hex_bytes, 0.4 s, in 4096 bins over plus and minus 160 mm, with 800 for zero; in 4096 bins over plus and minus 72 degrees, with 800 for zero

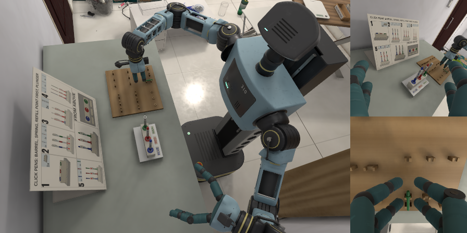R -75 818 622, 7 100 2, -27 0 96, 15, tips 18 -16 131, 19 16 131, -19 16 131, -19 -16 131. L 107 568 73, -79 30 54, 45 -32 83, 112, tips 19 66 131, 19 -66 131, -19 -66 131, -19 66 131. Base. Camera 875, 11 88 45, 99 -12 0

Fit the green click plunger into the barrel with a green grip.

8057F58DA80980880EDD2800800800800800800800800800800800800800800800800800800000800800800800800800800800800800800800800800800
